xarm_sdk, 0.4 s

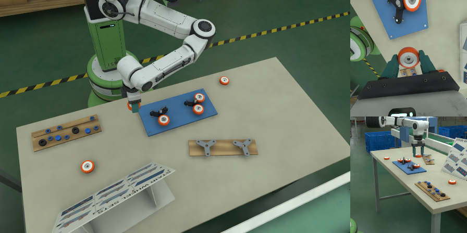R 645 -42 163, 0 -1 -100, 99 -11 0, 54. Base. Camera 1234 -175 1041, -45 27 -85, 39 92 8
arm.set_servo_cartesian([644.8, -42.0, 163.2, -179.9, 0.4, 83.9])
arm.set_gripper_position(485)
base.move(0.0, 0.0, 0.0)

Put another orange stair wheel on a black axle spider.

arm.set_servo_cartesian([632.4, 42.8, 136.9, -180.1, -0.2, 82.7])
arm.set_gripper_position(397)
